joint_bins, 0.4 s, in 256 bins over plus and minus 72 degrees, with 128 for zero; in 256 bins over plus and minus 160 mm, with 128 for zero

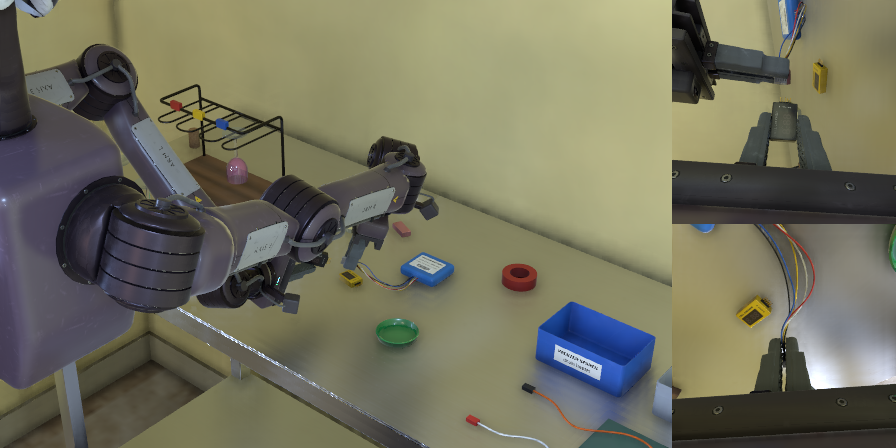R joints 67 -11 11 12 -37 -83 90, 654 -7 70, -13 31 -94, -74 -66 -11, 4. L joints 87 7 -136 92 -24 -80 -124, 597 33 82, 97 3 -24, -24 22 -94, 24. Torso joints 839. Camera -547 -1046 1067, 64 58 -50, 66 -75 -1

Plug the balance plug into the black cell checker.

126 126 131 133 131 124 121 1 126 122 125 122 126 121 125 0 128
